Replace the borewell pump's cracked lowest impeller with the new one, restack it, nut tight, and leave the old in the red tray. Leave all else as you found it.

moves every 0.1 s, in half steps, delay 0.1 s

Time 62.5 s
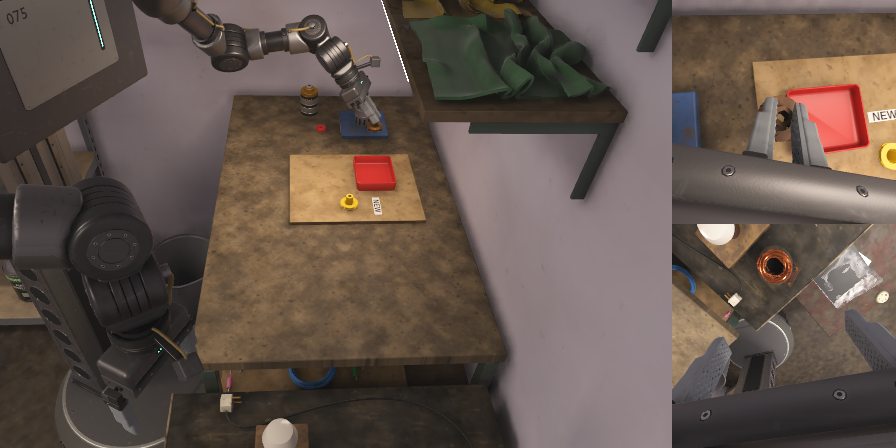C543 R450670343500600500460500408110e397578325 L536704567560579484474500403015e434661581

L507552410500516500500
L505554432500512500500
L504550460
L500540484
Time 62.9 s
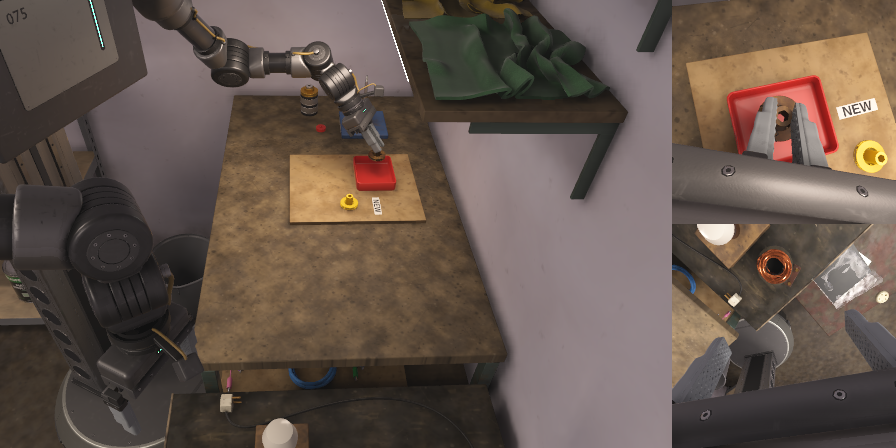C543 R450670343500600500460500408110e397578325 L538715550558579478464500407015e435666573

L498522498500502498500
L498508502
L500500502500500500500
hold
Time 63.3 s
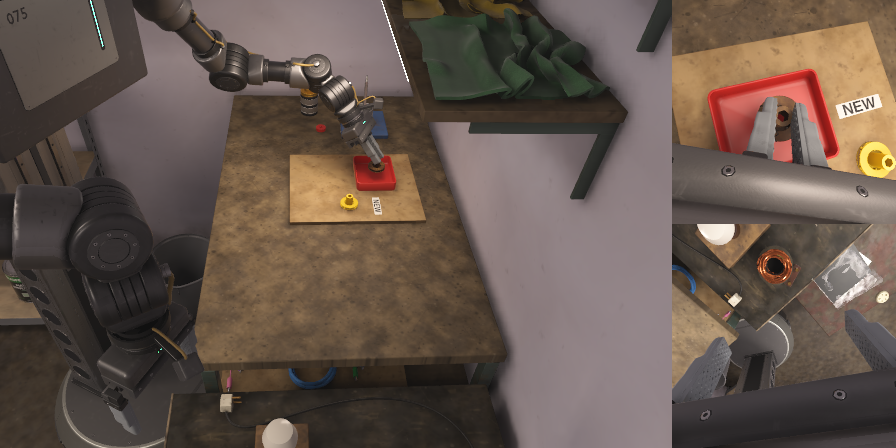C543 R450670343500600500460500408110e397578325 L538719549558578477463500407015e435667573

L500498500
hold
L500504500
L500514500
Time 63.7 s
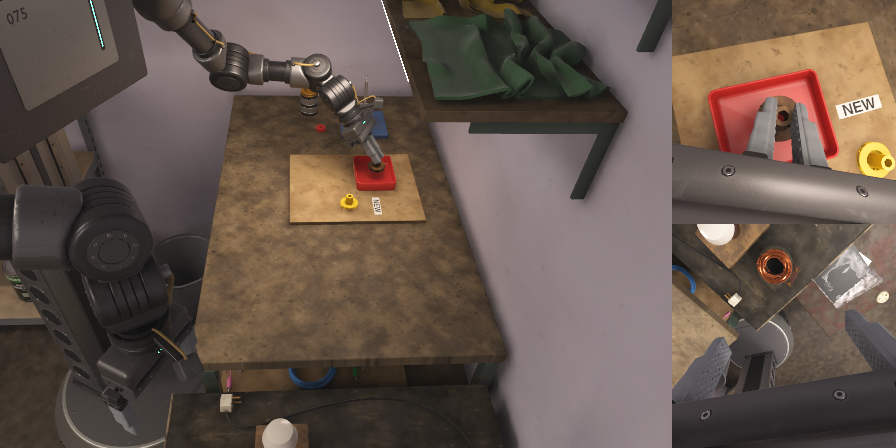C543 R450670343500600500460500408110e397578325 L538719549558578477464500407015e435666573

L500526500
L500536500e496510485
L498536500
L498526500
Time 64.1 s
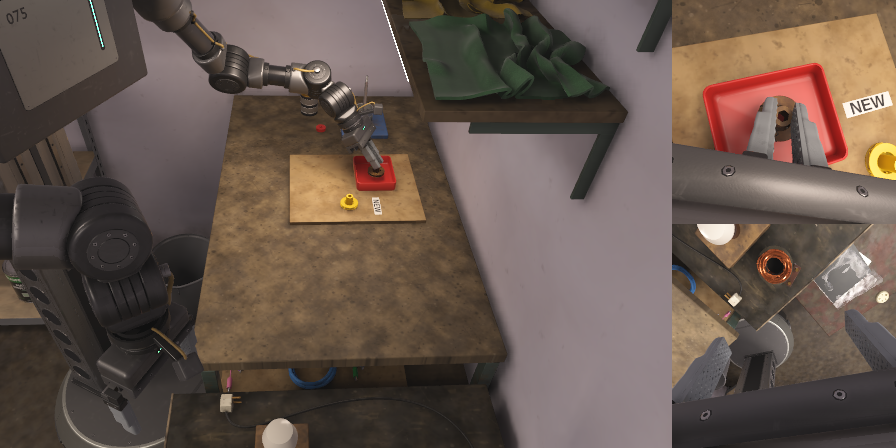C543 R450670343500600500460500408110e397578325 L538725549558578477464500407015e435667572

L500514500
hold
L500500500
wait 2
L500500500500500500521
hold
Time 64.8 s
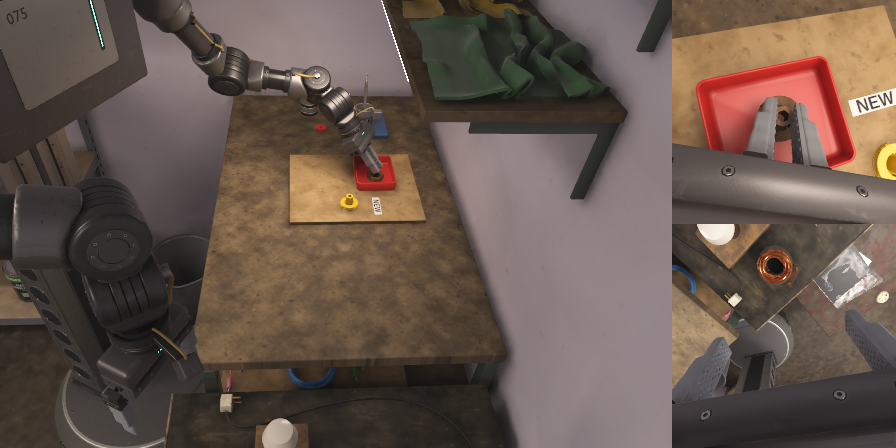C543 R450670343500600500460500408110e397578325 L538728549558578477464500407015e434668570

hold
hold
hold
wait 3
L500492500
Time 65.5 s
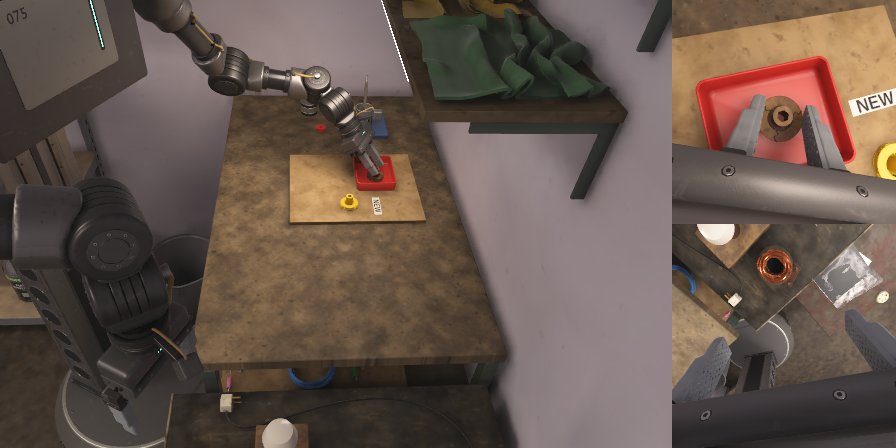C543 R450670343500600500460500408110e397578325 L538728549558578477464500407036e435668570

L500478500
L498460498500502500500
L493442493500506500500
L482444476500516500500e499492514
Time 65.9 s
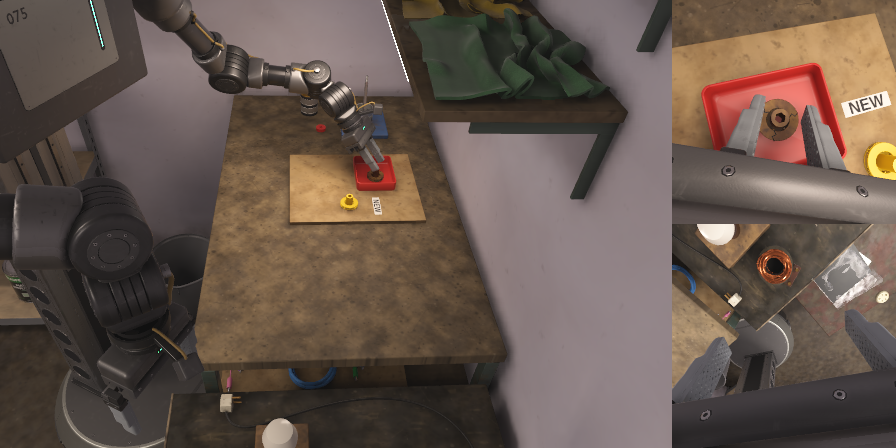C543 R450670343500600500460500408110e397578325 L537720548558578476462500407036e435667573

L467464452500530500500e499496508
L453484427500544500500e499496506
L441494409500554500500e503494506
L436500405500560500500e508494503
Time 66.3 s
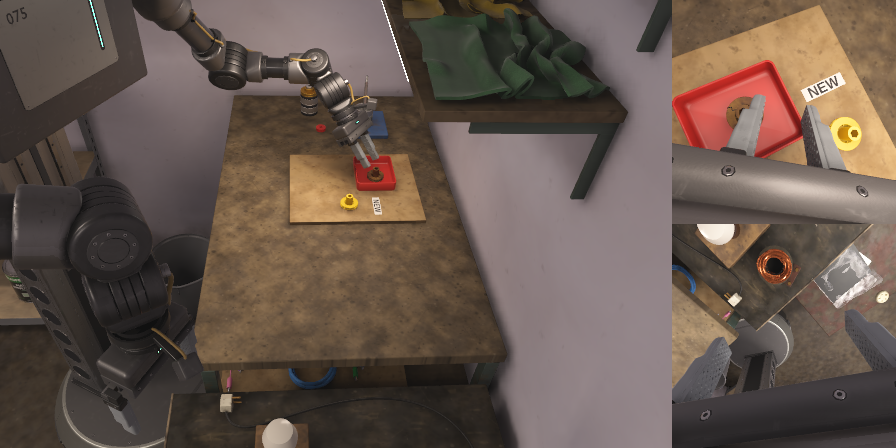C543 R450670343500600500460500408110e397578325 L528715535549578462438501421036e434666574

L437502411500558500500e514496499
L449502426498548500500e517496496
L465502450498532502500e514492499
L481500472498518502500e512490505
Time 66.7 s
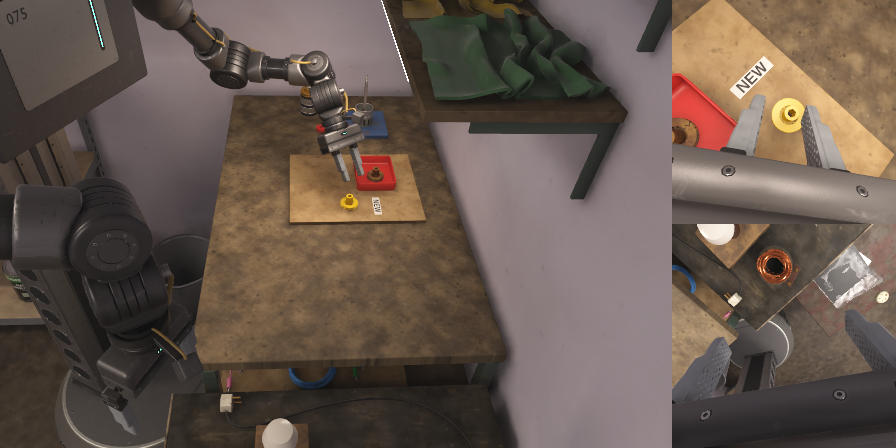C543 R450670343500600500460500408110e397578325 L518715520534578448416500445036e436665574

L493500489e507494507
L498500496500502500500
hold
hold
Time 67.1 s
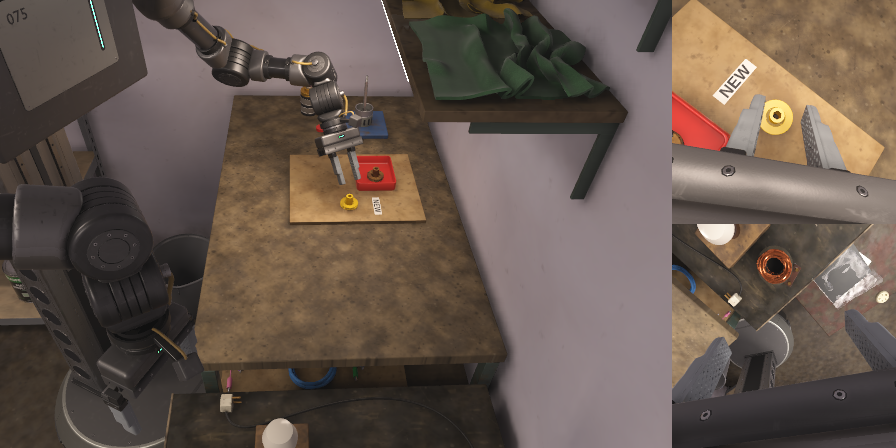C543 R450670343500600500460500408110e397578325 L517715519532578447415500448036e437664575

L502514498500502500494
L502530496
L505548494500504500500
L505554494
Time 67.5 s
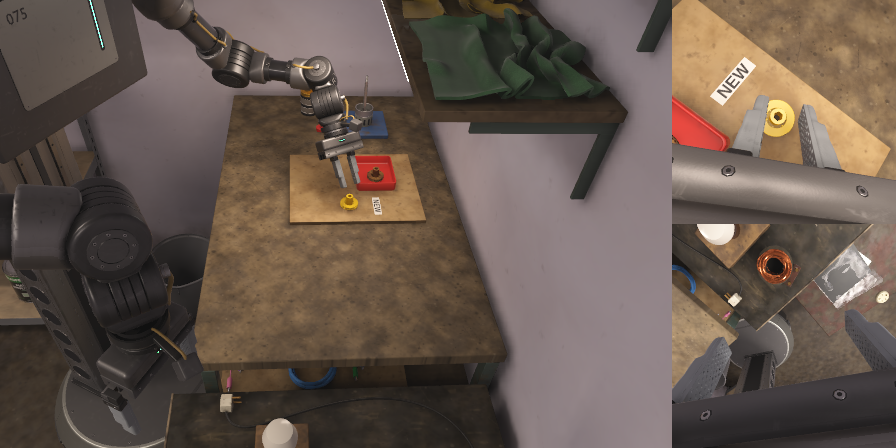C543 R450670343500600500460500408110e397578325 L518721518531578446414500449030e438665573

L502546496500502500500
L500532498
L500516500
hold
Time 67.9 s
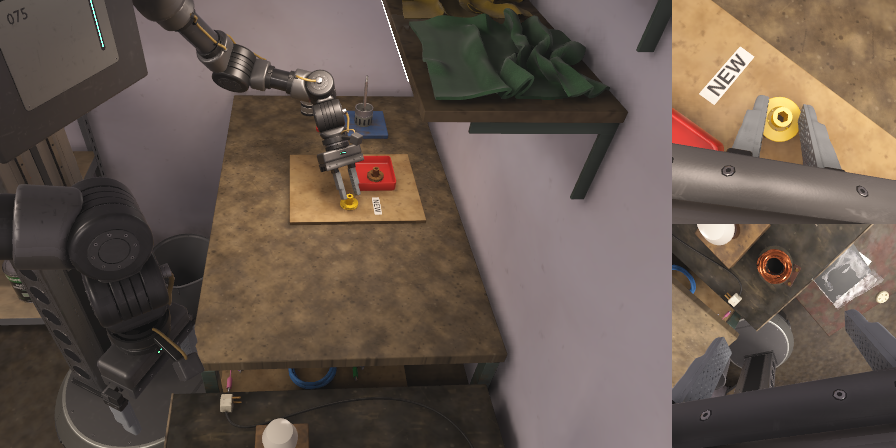C543 R450670343500600500460500408110e397578325 L518728518531578446413500450030e438666571

hold
hold
L500500500500500500470
hold
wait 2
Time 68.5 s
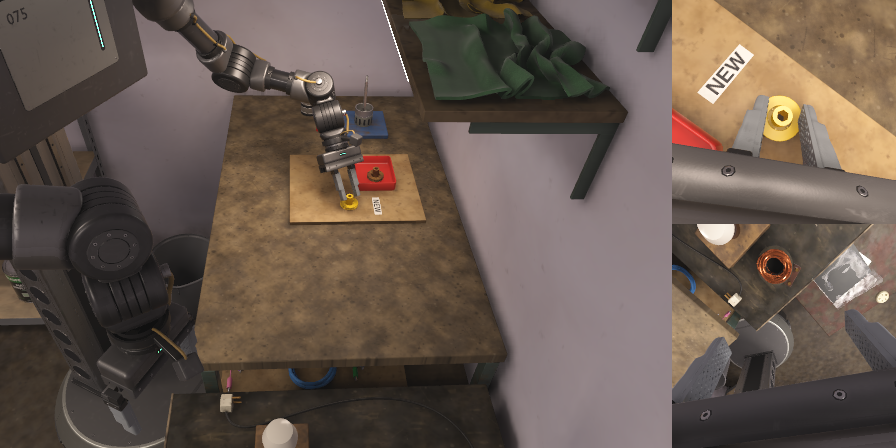C543 R450670343500600500460500408110e397578325 L518728518531578446413500450018e438666571

hold
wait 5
L500496500
L500486500
L500470500e500496504
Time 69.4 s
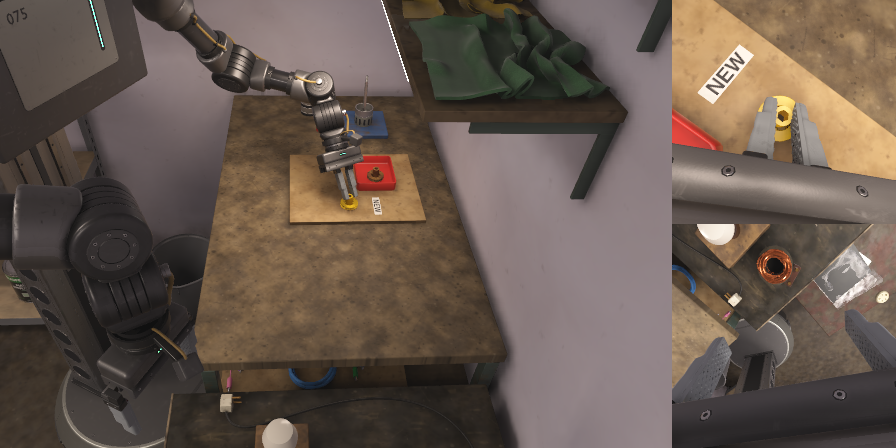C543 R450670343500600500460500408110e397578325 L518728518531578446413500450015e438666571

L500444502e501492510
L501422508500498500500
L505418531500490500500
L508426557500482500500e494460560
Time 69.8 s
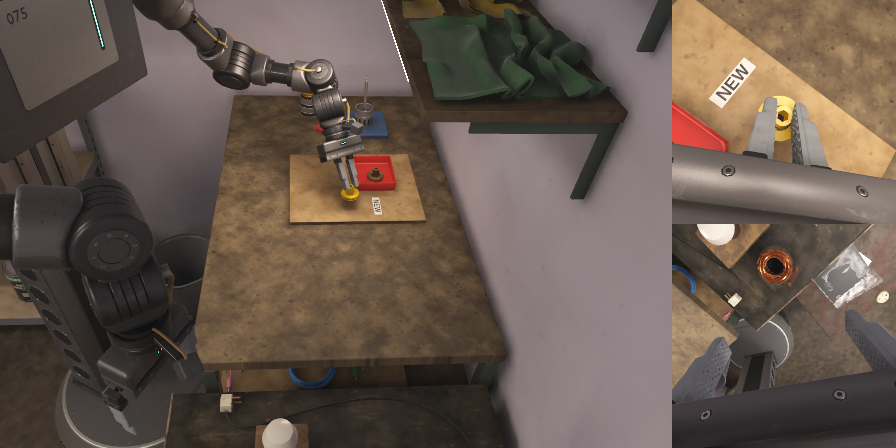C543 R450670343500600500460500408110e397578325 L518716519532578447414500449015e438663576

L509440583498474500500e483456569
L512444600498470500500e475458564
L513448606500468500500e472466551
L515448608500466500500e473468545
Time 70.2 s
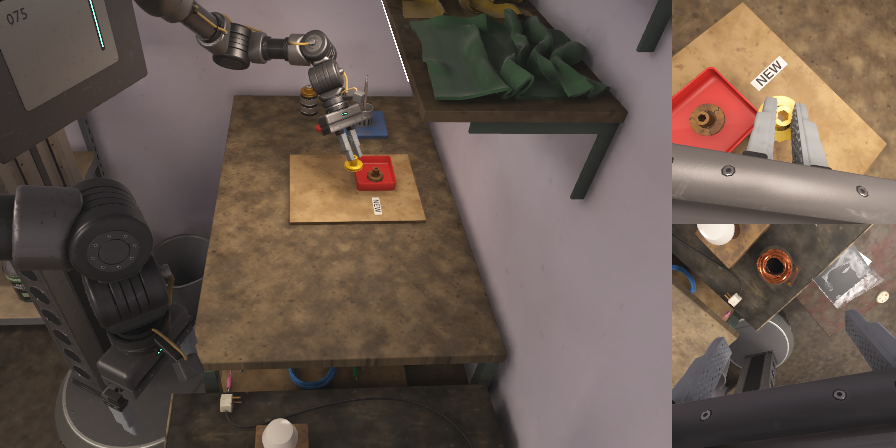C543 R450670343500600500460500408110e397578325 L521703536541578453425500434015e434655588

L515452606500466500500e475468542
L515452608500466500500e478468538
L514452610502466500500e480468534
L512456612502464500500e483470530
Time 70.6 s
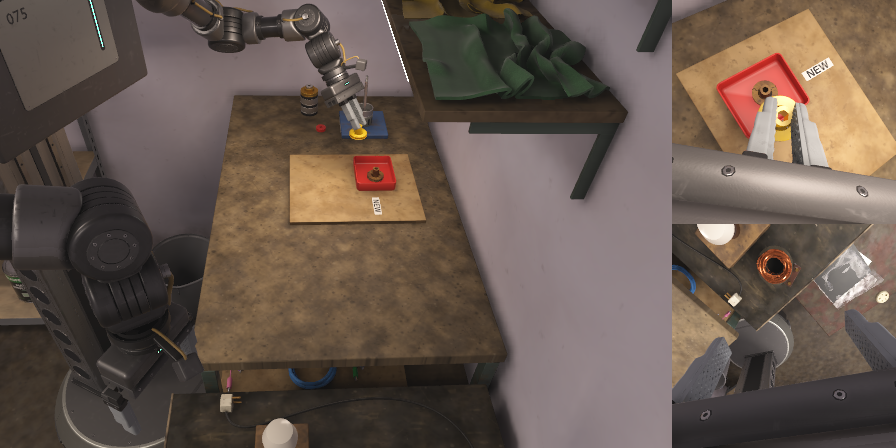C543 R450670343500600500460500408110e397578325 L524693558551578464443500418015e429648596

L512458614500464500500e485470529
L512462616500464500500e487472525
L514468616500464500500e492474521
L514474618502462500500e494476517
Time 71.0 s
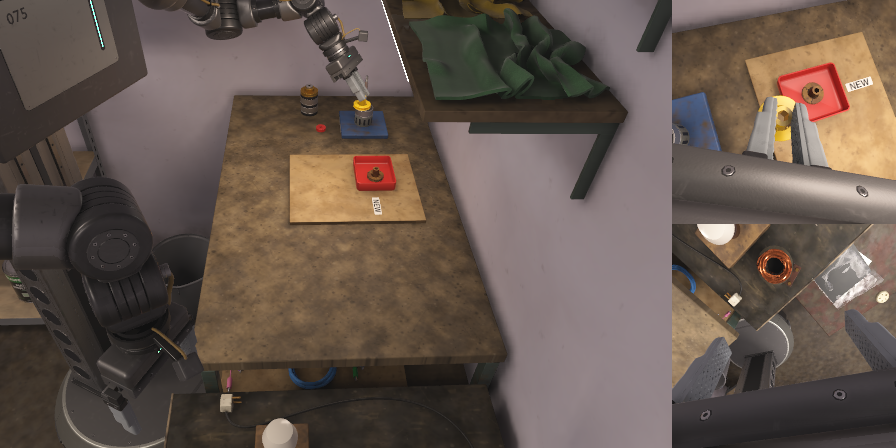C543 R450670343500600500460500408110e397578325 L526685582558578478465499406015e427642602

L513480620502462500500e496478516
L512484618500462500500e501478512
L512488618500464500500e505478511
L511492610502466500500e509480509
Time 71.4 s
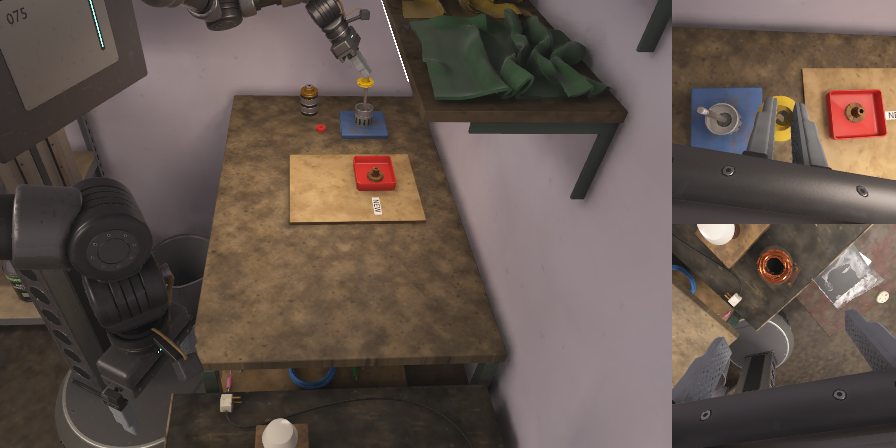C543 R450670343500600500460500408110e397578325 L529680606562578493491499400015e427637604

L507502585502472500500
L504512557502480500500
L503520528
L501522510
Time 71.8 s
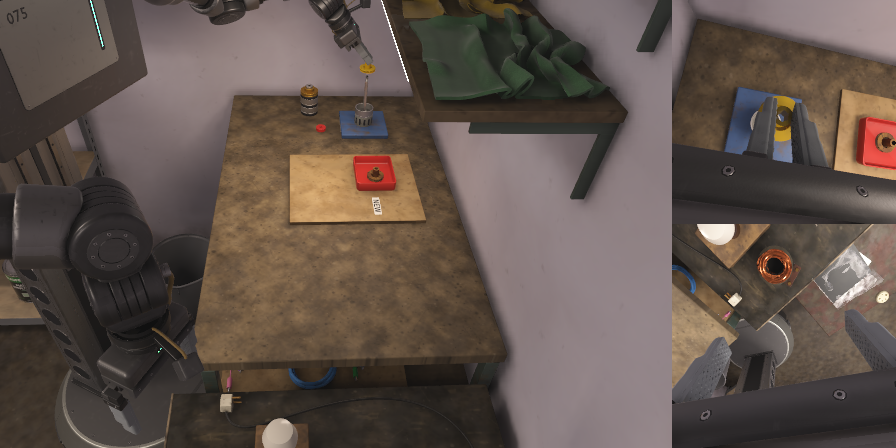C543 R450670343500600500460500408110e397578325 L530681622562578505508500400015e428636605

L500516500
hold
hold
hold
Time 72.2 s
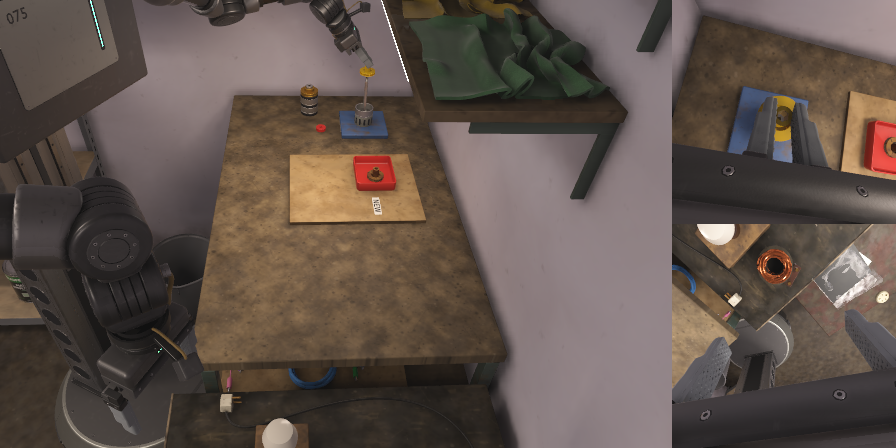C543 R450670343500600500460500408110e397578325 L530684622562578505508500400015e428637605

L498504500
L498510500
L498512500
L500510500
L500510500
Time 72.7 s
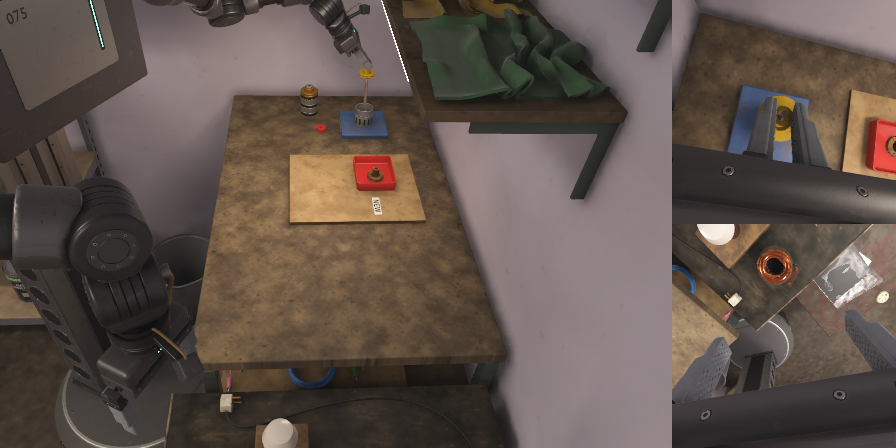C543 R450670343500600500460500408110e397578325 L530686622562578505508500400015e428637604

L500510500
hold
hold
hold
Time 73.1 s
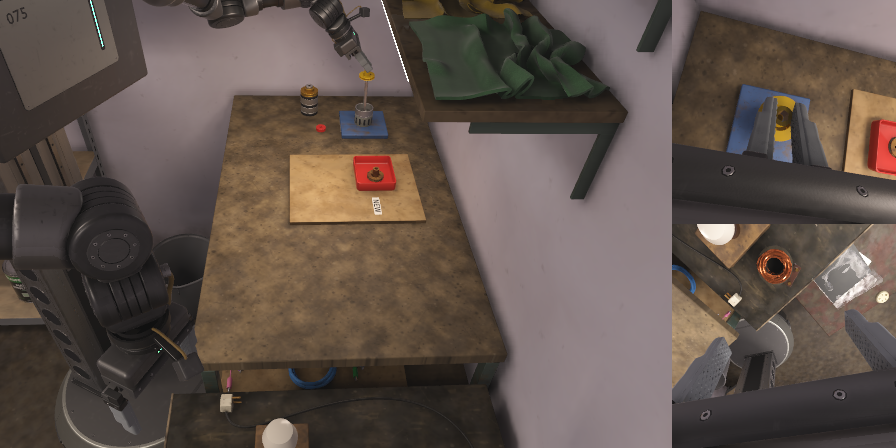C543 R450670343500600500460500408110e397578325 L530687622562578505508500400015e428638604

L500508500
L500518500
L500524500
L500524498
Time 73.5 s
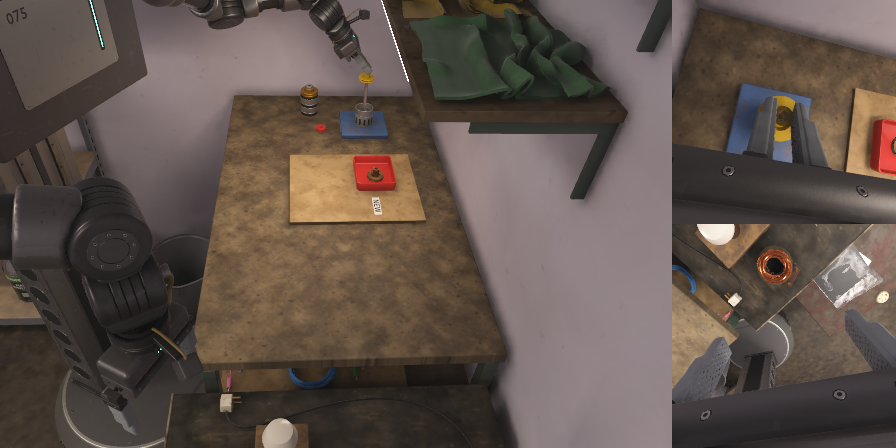C543 R450670343500600500460500408110e397578325 L530690622562578505508500400015e428639603

L498520498
L498516500
hold
hold
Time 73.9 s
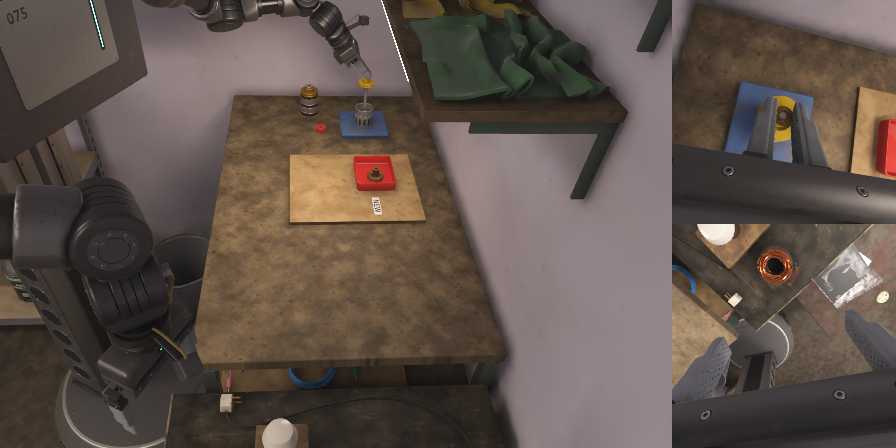C543 R450670343500600500460500408110e397578325 L530694622562578505508500400015e427640603

hold
L498510498
L498524498
L498542498e503520486
L498554500e506522483
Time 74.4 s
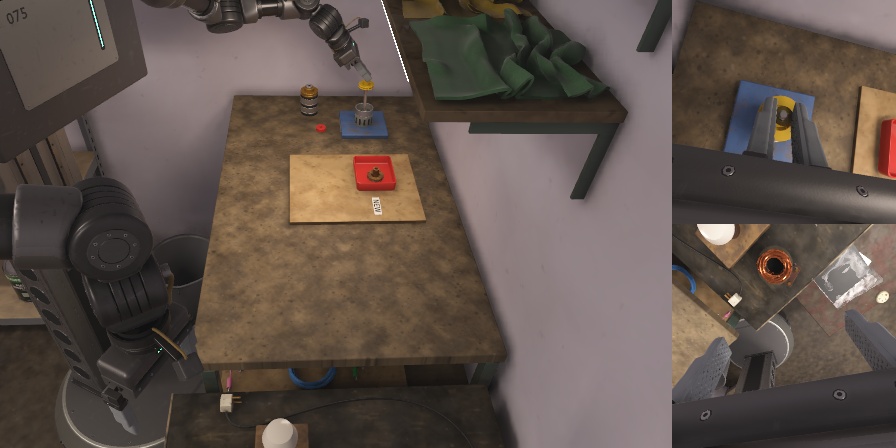C543 R450670343500600500460500408110e397578325 L530697622563578505508500400015e427642601

L498562500e508522481
L498560500
L498556498
L498554498
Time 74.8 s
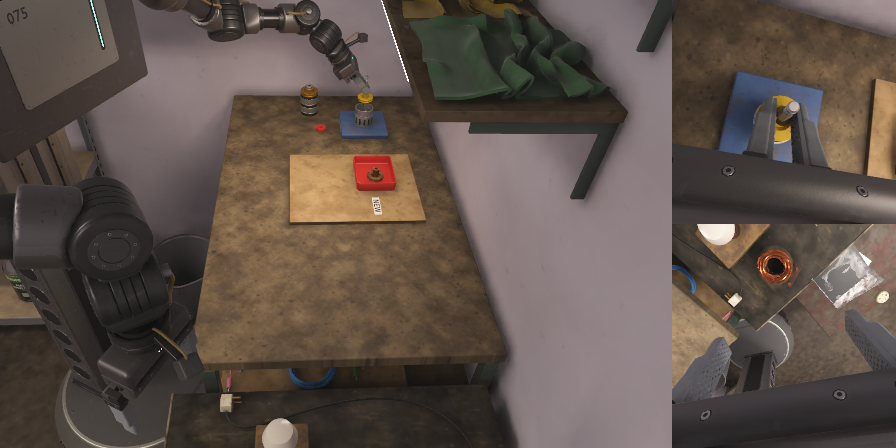C543 R450670343500600500460500408110e397578325 L530709622562578505508500400015e429646598

L498544500
L498530500
L498518498
L498514498
